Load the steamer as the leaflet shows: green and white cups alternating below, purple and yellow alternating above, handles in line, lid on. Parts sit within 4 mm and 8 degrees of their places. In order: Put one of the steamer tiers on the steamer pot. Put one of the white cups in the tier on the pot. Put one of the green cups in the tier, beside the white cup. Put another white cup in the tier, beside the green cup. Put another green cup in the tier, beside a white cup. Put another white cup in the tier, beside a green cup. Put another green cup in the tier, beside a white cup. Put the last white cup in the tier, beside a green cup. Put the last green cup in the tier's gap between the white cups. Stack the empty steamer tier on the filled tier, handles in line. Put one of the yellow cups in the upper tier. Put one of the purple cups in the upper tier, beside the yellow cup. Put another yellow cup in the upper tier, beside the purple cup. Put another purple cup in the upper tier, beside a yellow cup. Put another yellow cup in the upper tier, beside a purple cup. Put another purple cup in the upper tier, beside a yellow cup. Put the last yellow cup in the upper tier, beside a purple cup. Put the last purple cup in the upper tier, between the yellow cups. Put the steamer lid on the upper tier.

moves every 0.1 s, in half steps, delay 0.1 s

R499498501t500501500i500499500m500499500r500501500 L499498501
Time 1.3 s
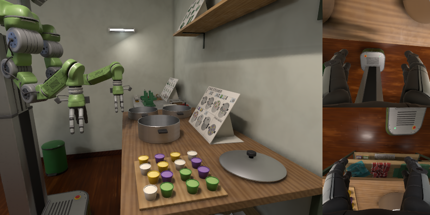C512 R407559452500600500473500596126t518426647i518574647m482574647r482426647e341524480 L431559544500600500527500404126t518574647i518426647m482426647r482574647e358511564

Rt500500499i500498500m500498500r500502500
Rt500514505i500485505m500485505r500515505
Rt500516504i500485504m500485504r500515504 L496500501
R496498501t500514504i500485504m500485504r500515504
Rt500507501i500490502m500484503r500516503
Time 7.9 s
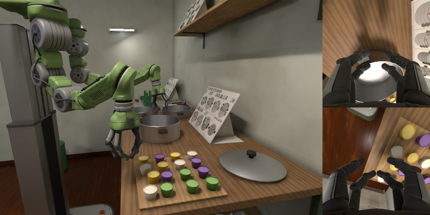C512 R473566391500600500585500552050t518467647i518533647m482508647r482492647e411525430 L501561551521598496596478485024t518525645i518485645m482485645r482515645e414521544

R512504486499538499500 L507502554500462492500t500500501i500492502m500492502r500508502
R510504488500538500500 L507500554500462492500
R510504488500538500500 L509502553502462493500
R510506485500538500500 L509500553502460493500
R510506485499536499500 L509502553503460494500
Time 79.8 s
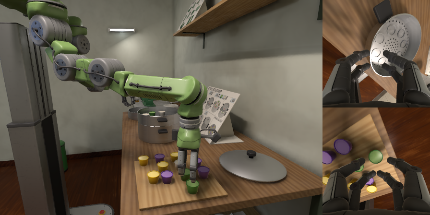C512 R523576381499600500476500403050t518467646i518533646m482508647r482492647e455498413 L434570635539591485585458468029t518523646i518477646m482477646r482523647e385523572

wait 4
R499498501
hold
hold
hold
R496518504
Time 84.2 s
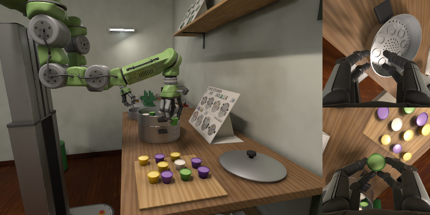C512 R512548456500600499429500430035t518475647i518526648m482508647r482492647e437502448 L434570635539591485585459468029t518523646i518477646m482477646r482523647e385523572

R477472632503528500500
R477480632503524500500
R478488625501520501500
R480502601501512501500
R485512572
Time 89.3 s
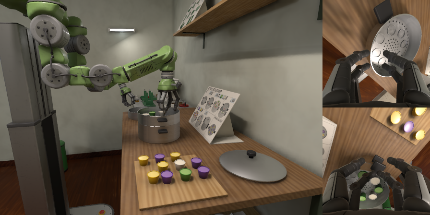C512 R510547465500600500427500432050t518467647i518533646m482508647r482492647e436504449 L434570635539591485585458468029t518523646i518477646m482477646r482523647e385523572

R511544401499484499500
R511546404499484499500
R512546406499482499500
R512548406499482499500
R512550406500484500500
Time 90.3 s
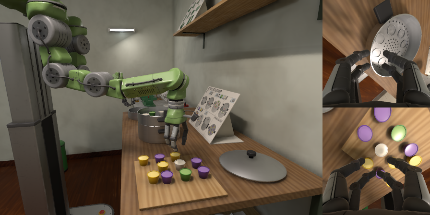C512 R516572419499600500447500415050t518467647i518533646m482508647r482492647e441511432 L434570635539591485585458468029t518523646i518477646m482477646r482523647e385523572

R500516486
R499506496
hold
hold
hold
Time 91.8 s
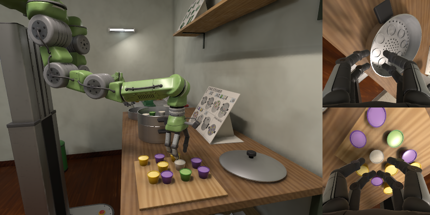C512 R516578416500600500447500415050t518467647i518533646m482508647r482492647e441512432 L434570635539591485585458468029t518523646i518477646m482477646r482523647e385522572

R497538497
R499526499
R499516499
hold
hold
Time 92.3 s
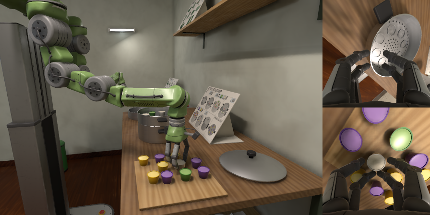C512 R517586416500600500447500415050t518467647i518533646m482508647r482492647e441514432 L434570635539591485585459468029t518523646i518477646m482477646r482523647e385523572

hold
R497500500t500509500i500491500
hold
Ri500493500
Ri500496500
Rt500503500i500495500
Rt500504500i500492500
Rt500505499i500491499
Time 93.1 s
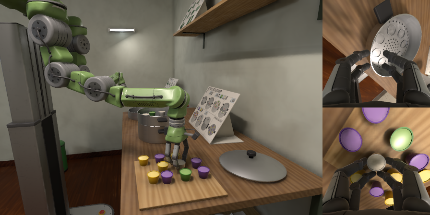C512 R516586416500600500447500415035t518474647i518525648m482508647r482492647e441514432 L434570635539591485585458468029t518523646i518477646m482477646r482523647e385523572

Rt500506498i500489498
Rt500507498i500489497
Rt500508497i500490497
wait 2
R497470506
R498442516
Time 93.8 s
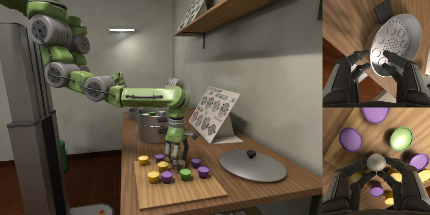C512 R516586416500600500447500415034t518475646i518526647m482508647r482492647e441514432 L434570635539591485585459468029t518523646i518477646m482477646r482523647e385523572

R496422537501496499500
R494418558500494500500
R494422578500490500500
R495430588501488501500
R493440595501488501500
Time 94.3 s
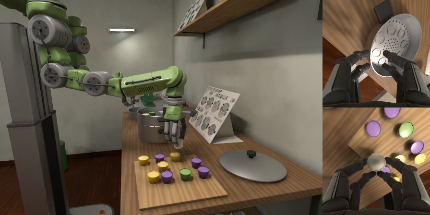C512 R516565432501600500452500412034t518475646i518526647m482508647r482492647e438508438 L434570635539591485585459468029t518523646i518477646m482477646r482523647e385523572

R493446597501488501500
R493452600501486501500
R493456603501486501500
R492460602500488500500
R490462603500488500500
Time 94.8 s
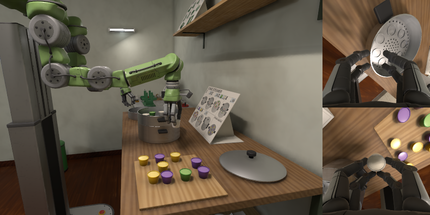C512 R515554456500600500462500408034t518475646i518526647m482508647r482492647e438504446 L434570635539591485585459468029t518523646i518477646m482477646r482523647e385523572

R492464604501488501500
R493464603501488501500
R493468603503488500500
R492472604501488499500
R492478604501488499500
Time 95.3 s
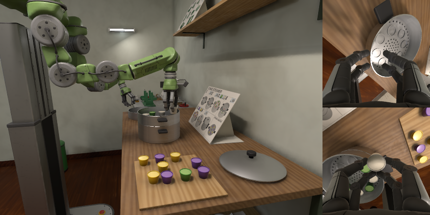C512 R513545487500600500473500404034t518475646i518526647m482508647r482492647e442498460 L434570635539591485585459468029t518523646i518477646m482477646r482523647e385523572

R492484602501490499500
R492500585
R496512562
R496516531
R498514510503500500500
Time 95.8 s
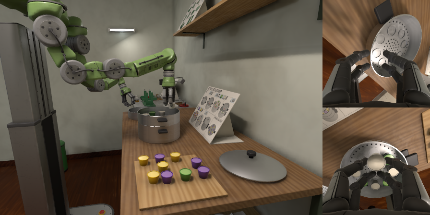C512 R512545507500600500477500403034t518475646i518526647m482508647r482492647e445496470 L434570635539591485585459468029t518523646i518477646m482477646r482523647e385523571

hold
hold
R497498497
hold
R499502499
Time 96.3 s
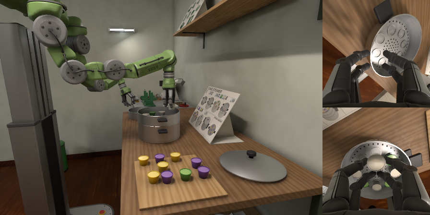C512 R512546507500600500477500403034t518475646i518526647m482508647r482492647e445497470 L434570635539591485585458468029t518523646i518477646m482477646r482523647e385523572

R499520499
R500538497
R500552497
R500554497
R497548497
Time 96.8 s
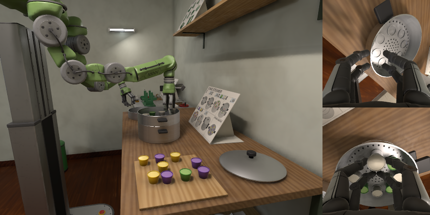C512 R512557507500600500477500403034t518475646i518526647m482508647r482492647e445502470 L434570635539591485585458468029t518523646i518477646m482477646r482523647e385523571

R497538497
R497526497
R499514499
hold
hold
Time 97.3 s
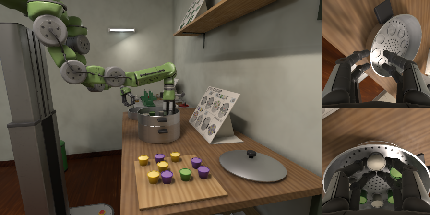C512 R513563507500600500477500403034t518475646i518526647m482508647r482492647e445505470 L434570635539591485585458468029t518523646i518477646m482477646r482523647e385523571

hold
Rt500490500i500508500
Rt500484499i500510500
Rt500484499i500510500
Rt500494500
Rt500504501i500500499
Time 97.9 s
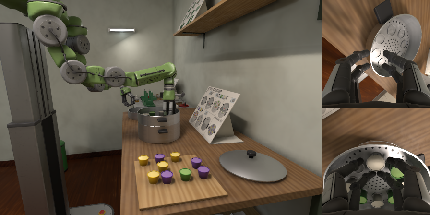C512 R513563507500600500477500403059t518460646i518535647m482508647r482492647e444505470 L434570635539591485585458468029t518523646i518477646m482477646r482523647e385523572

Rt500507501
Ri500498500
Rt500503500
Ri500499500
hold
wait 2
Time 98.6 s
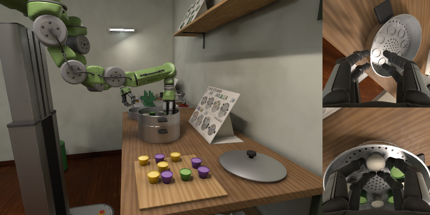C512 R512563507500600500477500403050t518467647i518533647m482508647r482492647e444505470 L434570635539591485585458468029t518523646i518477646m482477646r482523647e385523572

hold
R497498494
hold
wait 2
R499470496
R499438487
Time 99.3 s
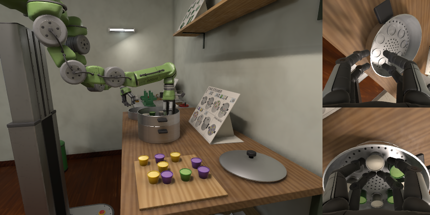C512 R512561507500600500477501403050t518467647i518533647m482508647r482492647e444504469 L434570635539591485585458468029t518523646i518477646m482477646r482523647e385523572

R501416463499496501500
R502416435499492501500
R505434401499488501500
R506464376499484501500
R508496363499482501500
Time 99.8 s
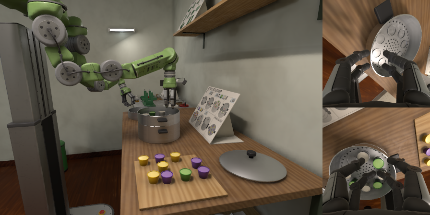C512 R514544488501600500485500401050t518467647i518533647m482508647r482492647e443497461 L434570635539591485585458468029t518523646i518477646m482477646r482523647e385523572

R508518363499482501500
R508534363499482501500
R506540367499484501500
R506546370497484500500
R508548371497482500500
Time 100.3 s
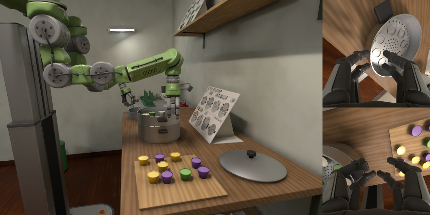C512 R515550457500600500499500400050t518467647i518533647m482508647r482492647e440500449 L434570635539591485585458468029t518523646i518477646m482477646r482523647e385523572

R508550371497482500500
R508550371500484500500
R506550373500484500500
R506550373499484499500e515500452
R508548374499484499500e520496451
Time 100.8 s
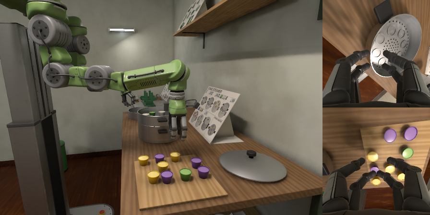C512 R518565421499600500516500401050t518467647i518533647m482508647r482492647e442503433 L434570635539591485585458468029t518523646i518477646m482477646r482523647e385522572

R506546381499488499500e523500451 Le501500501
R504538402
R503526425497498497500
R501516455
R499508476
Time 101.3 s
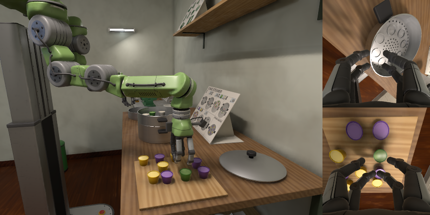C512 R519574398500600500522500402050t518467647i518533647m482508647r482492647e446503423 L434570635539591485585459468029t518523646i518477646m482477646r482523647e385522572

R499502490
hold
hold
R499498501500500500500
R500502500
R500518500
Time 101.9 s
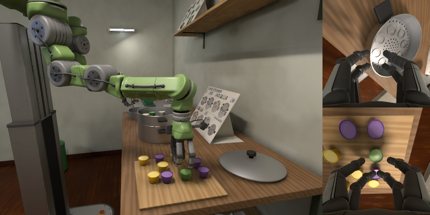C512 R519575397500600499522499402050t518467647i518533647m482508647r482492647e447503423 L434570635539591485585459468029t518523646i518477646m482477646r482523647e385522572

R501538499
R500546500
R500540500501500499500
R497528500
R499516499
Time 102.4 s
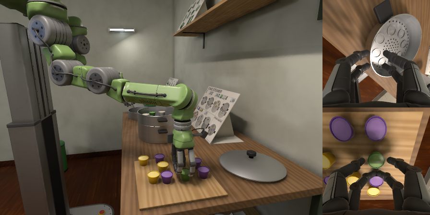C512 R520584397500600500522500402050t518467647i518533647m482508647r482492647e448506422 L434570635539591485585459468029t518523646i518477646m482477646r482523647e385522572

hold
R497500500500500500500
hold
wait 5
R499498501
hold
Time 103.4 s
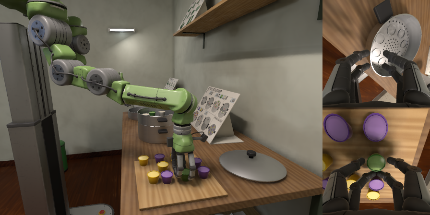C512 R520586397500600500522500402050t518467647i518533647m482508647r482492647e449507422 L434570635539591485585459468029t518523646i518477646m482477646r482523647e385522572

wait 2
Rt500508500i500492500
hold
Ri500493500
hold
Rt500503500i500496500
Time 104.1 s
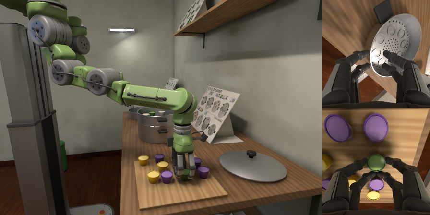C512 R520586397500600500522500402035t518475647i518526647m482508647r482492647e449507422 L434570635539591485585459468029t518523646i518477646m482477646r482523647e385522572

Rt500505500i500494500
Rt500506499i500492499
Rt500506499i500491498
Rt500507498i500490497
Rt500507497
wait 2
R497478520
R495456544
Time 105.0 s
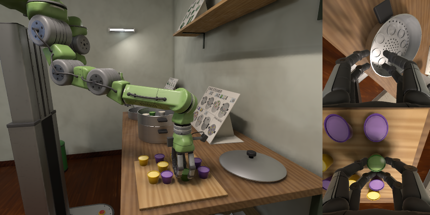C512 R520586397500600500522500402034t518475646i518526647m482508647r482492647e449507422 L434570635539591485585459468029t518523646i518477646m482477646r482523647e385522572

R492442571500498500500
R489442590500496500500
R489444602500492500500
R487448606501490501500
R490450606501490501500
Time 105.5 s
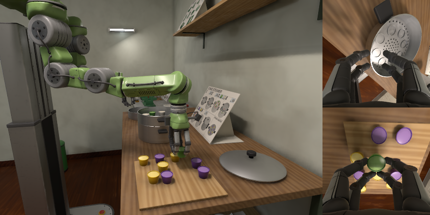C512 R518570421501600500527499404034t518475646i518526647m482508647r482492647e441506434 L434570635539591485585459468029t518523646i518477646m482477646r482523647e385522572

R490452606501490501500
R490452606501490501500
R489454607501490501500
R489452607501490501500
R487454606501490501500
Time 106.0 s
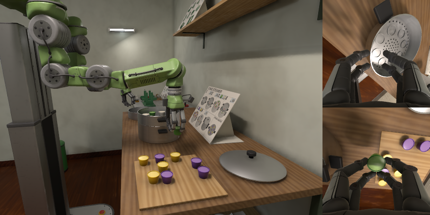C512 R516558449500600499535499406034t518475646i518526647m482508647r482492647e438502444 L434570635539591485585459468029t518523646i518477646m482477646r482523647e385522572

R490456606501490501500
R492456604500490500500
R492456604500490500500
R489456604503492500500
R487458606503492500500
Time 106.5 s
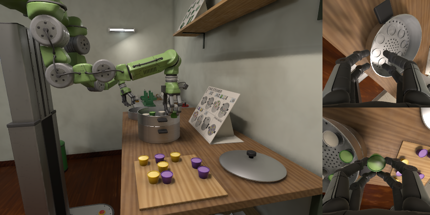C512 R514547477500600499543499410034t518475646i518526647m482508647r482492647e440496456 L434570635539591485585459468029t518523646i518477646m482477646r482523647e385522572

R487462606501490501500
R489466607500490500500
R490470609501490499500
R489484610503492500500
R489498604503494500500
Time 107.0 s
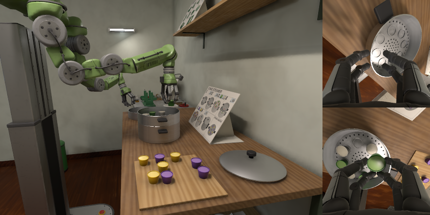C512 R511539506500600499551499414034t518475646i518526647m482508647r482492647e445489470 L434570635539591485585459468029t518523646i518477646m482477646r482523647e385522572

R491520580501496499500
R493536554
R496536525
R500522506
R500510494
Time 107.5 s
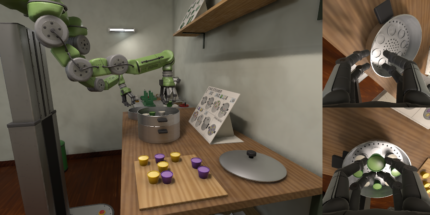C512 R511546520500600499552499415034t518475646i518526647m482508647r482492647e447491477 L434570635539591485585459468029t518523646i518477646m482477646r482523647e385522571

R497504494
hold
hold
hold
hold
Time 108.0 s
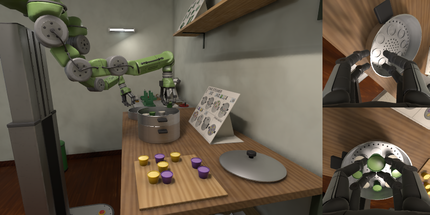C512 R511547520500600500552500415034t518475646i518526647m482508647r482492647e446492477 L434570635539591485585458468029t518523646i518477646m482477646r482523647e385522571

R499498496
R499498493
hold
hold
hold
R499518499
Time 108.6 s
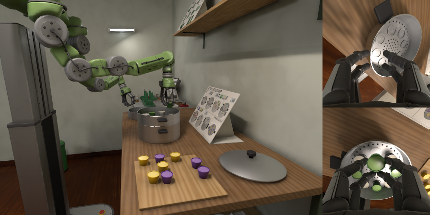C512 R511547519500600500552500415034t518475646i518526647m482508647r482492647e446492477 L434570635539591485585458468029t518523646i518477646m482477646r482523647e385522571

R499538499
R499552499
R499552499
R499546496
R497536497
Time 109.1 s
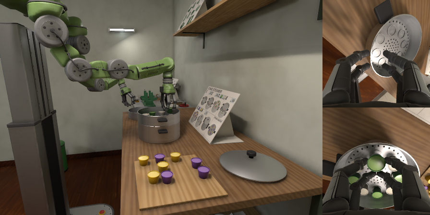C512 R511557520500600499552499415034t518475646i518526647m482508647r482492647e446497477 L434570635539591485585458468029t518523646i518477646m482477646r482523647e385522571

R497522497
R497514497
hold
hold
hold
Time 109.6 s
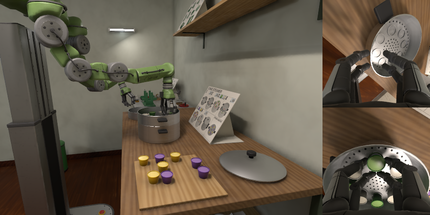C512 R511563520500600500552500415034t518475646i518526647m482508647r482492647e446500477 L434570635539591485585458468029t518523646i518477646m482477646r482523647e385522571

Rt500489500i500510500
Rt500484500
Rt500483499i500510500
Rt500496500i500505500
Rt500505501i500500499
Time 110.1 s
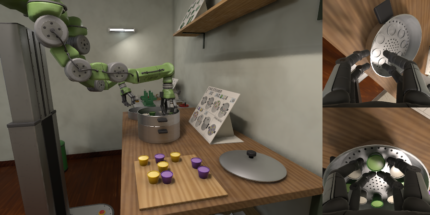C512 R511563519500600500552500415059t518459646i518535647m482508647r482492647e446500477 L434570635539591485585458468029t518523646i518477646m482477646r482523647e385522571

Rt500508501i500498500
hold
hold
Ri500499500
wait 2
R497468494 L496524496
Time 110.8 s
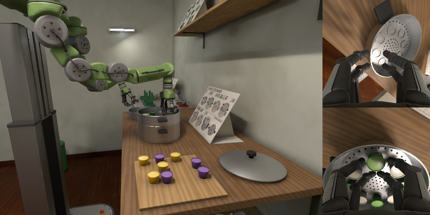C512 R511563519500600500552500415050t518467647i518533647m482508647r482492647e446500477 L434570635539591485585458468029t518523646i518477646m482477646r482523647e385522571

R498436486 L492552494
R494414462501504501500 L492564494
R488410432501510501500 L494558497
R481430399500514500500 L497542497
R479462374499516501500 L499522496
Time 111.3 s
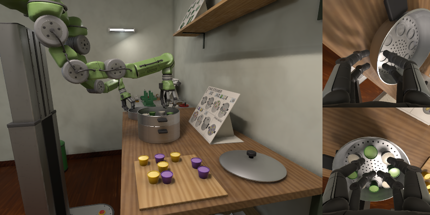C512 R510545510501600501548500412050t518467647i518533647m482508647r482492647e441495469 L433583635539591484585458469029t518523646i518477646m482477646r482523647e384526571

R478492364498518504500
R480512362500518503500
R478528364499518501500
R480536365497520503500
R479542368497520503500
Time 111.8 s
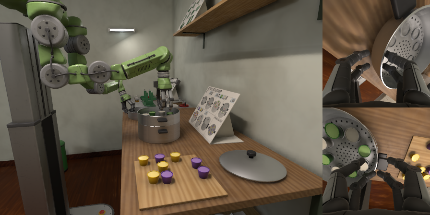C512 R504546476501600501534501406050t518467647i518533647m482508647r482492647e430501452 L433585634539591485585458468029t518523646i518477646m482477646r482523647e384527570

R479546368499518501500e464520454
R478548369499518501500
R478546366499518501500
R478548369499518501500
R481546369497518500500
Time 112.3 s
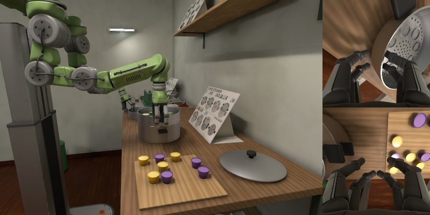C512 R499558442500600501518501402050t518467647i518533647m482508647r482492647e422507441 L433585634539591485585458468029t518523646i518477646m482477646r482523647e384526570

R481546369497518500500
R478546369497518500500
R478546372499516499500
R481544378499512499500
R484536399
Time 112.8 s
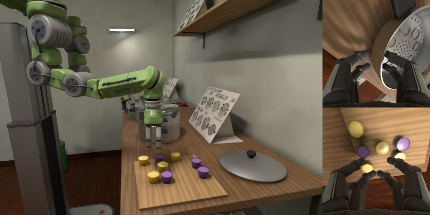C512 R493570409500600501502501400050t518467647i518533647m482508647r482492647e421511432 L433585634539591485585458468029t518523646i518477646m482477646r482523647e384526570

R487526422497502500500
R493516449
R495508472
hold
R497500497
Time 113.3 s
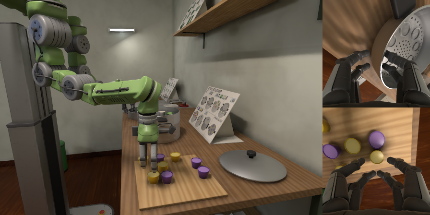C512 R491576394500600500501500400050t518467647i518533647m482508647r482492647e422512428 L433585634539591485585459468029t518523646i518477646m482477646r482523647e384526570

R497500500500500500500
hold
Lt500498500i500501500m500502500r500497500
Lt500496500i500504500m500504500r500495500
Lt500496500r500495500
Lt500496500m500504500r500495500
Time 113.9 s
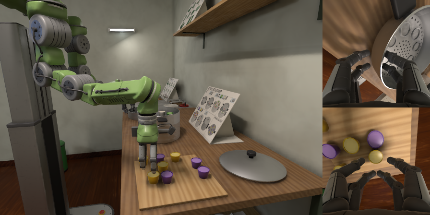C512 R491576394500600500501500400050t518467647i518533647m482508647r482492647e422512428 L433585634539591485585459468024t518520646i518479646m482479646r482520647e384526570

Lt500496500i500504500m500504500r500495500
Lt500496500m500504500r500495500
Lt500496501i500504501m500504501r500495500
Lt500496501i500504501m500504501r500495500
Lt500495500i500504500m500505500r500495500
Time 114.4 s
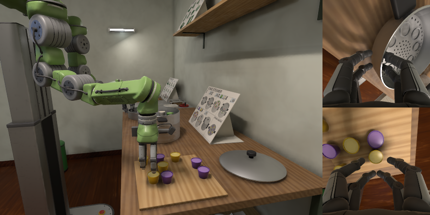C512 R491576394500600500501500400050t518467647i518533647m482508647r482492647e422512428 L433585634539591485585459468013t518514647i518484647m482485647r482513647e384526570

Lt500494500i500506500m500506500r500495500
Lt500494500i500506500m500506500r500495500
Lt500500499i500505500m500506500r500495500
L497500500i500506500m500501499r500499500
Lt500492497i500507497m500509496r500492496e500514497
